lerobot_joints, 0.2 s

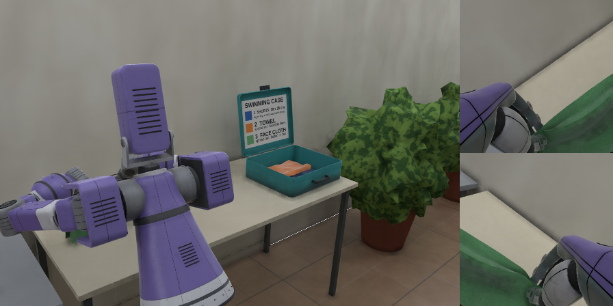R joints 101 37 -83 100 44 -72 65, 590 -99 126, 1 0 -100, 100 4 1, 3, tips 17 43 122, 20 61 126, 3 60 126, -13 54 122. L joints 96 35 -77 102 39 -80 68, 583 90 127, 2 0 -100, -100 -4 -2, 2, tips 17 -43 122, 21 -61 126, 5 -59 126, -13 -53 122. Torso joints 427. Base. Camera -941 530 922, 73 -60 -33, -63 -78 3
{"right_j1.pos": 101.3, "right_j2.pos": 37.3, "right_j3.pos": -82.6, "right_j4.pos": 100.2, "right_j5.pos": 44.3, "right_j6.pos": -72.4, "right_j7.pos": 65.1, "right_grip.pos": 3, "right_thumb_x.pos": 16.8, "right_thumb_y.pos": 43.0, "right_thumb_z.pos": 121.7, "right_index_x.pos": 20.4, "right_index_y.pos": 61.0, "right_index_z.pos": 125.7, "right_middle_x.pos": 3.4, "right_middle_y.pos": 60.4, "right_middle_z.pos": 125.5, "right_ring_x.pos": -12.8, "right_ring_y.pos": 54.3, "right_ring_z.pos": 122.2, "left_j1.pos": 96.4, "left_j2.pos": 34.6, "left_j3.pos": -76.5, "left_j4.pos": 101.5, "left_j5.pos": 39.3, "left_j6.pos": -80.0, "left_j7.pos": 68.2, "left_grip.pos": 3, "left_thumb_x.pos": 17.3, "left_thumb_y.pos": -42.5, "left_thumb_z.pos": 122.1, "left_index_x.pos": 21.5, "left_index_y.pos": -60.6, "left_index_z.pos": 125.8, "left_middle_x.pos": 4.6, "left_middle_y.pos": -59.4, "left_middle_z.pos": 126.3, "left_ring_x.pos": -12.6, "left_ring_y.pos": -53.0, "left_ring_z.pos": 121.6, "t1.pos": 426.7, "forward.pos": 0.0, "left.pos": 0.0, "turn_left.pos": 0.0}

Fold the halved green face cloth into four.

{"right_j1.pos": 103.7, "right_j2.pos": 37.7, "right_j3.pos": -80.7, "right_j4.pos": 101.1, "right_j5.pos": 47.4, "right_j6.pos": -75.9, "right_j7.pos": 64.3, "right_grip.pos": 0, "right_thumb_x.pos": 18.9, "right_thumb_y.pos": 66.4, "right_thumb_z.pos": 110.1, "right_index_x.pos": 19.8, "right_index_y.pos": 41.0, "right_index_z.pos": 117.6, "right_middle_x.pos": 4.5, "right_middle_y.pos": 50.1, "right_middle_z.pos": 120.9, "right_ring_x.pos": -12.6, "right_ring_y.pos": 54.1, "right_ring_z.pos": 121.8, "left_j1.pos": 99.1, "left_j2.pos": 33.9, "left_j3.pos": -74.5, "left_j4.pos": 100.8, "left_j5.pos": 43.3, "left_j6.pos": -82.1, "left_j7.pos": 65.2, "left_grip.pos": 0, "left_thumb_x.pos": 18.9, "left_thumb_y.pos": -67.1, "left_thumb_z.pos": 110.0, "left_index_x.pos": 20.2, "left_index_y.pos": -40.9, "left_index_z.pos": 117.6, "left_middle_x.pos": 4.5, "left_middle_y.pos": -48.5, "left_middle_z.pos": 121.0, "left_ring_x.pos": -12.6, "left_ring_y.pos": -52.6, "left_ring_z.pos": 121.4, "t1.pos": 426.8, "forward.pos": 0.0, "left.pos": -0.2, "turn_left.pos": 0.0}
